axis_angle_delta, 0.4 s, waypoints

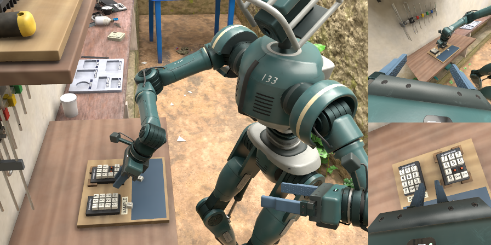R 549 -62 75, 48 -24 -85, -45 -90 0, 26. L 355 388 357, 52 -80 -30, -82 -37 -44, 110. Base. Camera 766 733 900, -39 -70 -60, -88 47 3

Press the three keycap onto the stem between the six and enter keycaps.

right position: -0.5 6.6 -1.1; rotation: 0.44 0.83 -0.33 13.0
left position: 0.0 0.0 0.0
base: 0.0 0.0 0.0
